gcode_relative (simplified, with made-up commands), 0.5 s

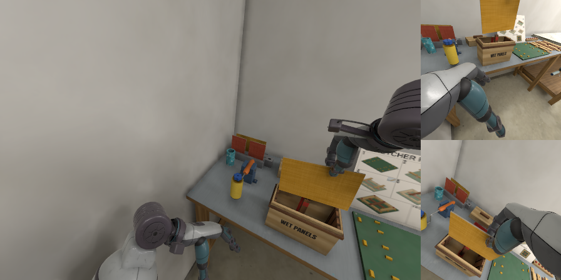R 534 -329 347, 5 -3 -100, 93 -37 6, 0, tips 23 49 151, 31 69 152, 6 67 150. L 374 -11 98, -40 -41 -82, -78 62 7, 119, tips 21 14 152, 30 -130 154, 6 -130 154. Base. Camera 169 6 646, 86 6 -51, 7 -100 0

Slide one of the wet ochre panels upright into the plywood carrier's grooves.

T1 G91 G1 X-6.6 Y-1.9 Z-8.0 A-0.2 B0.2 C0.0 S0.0
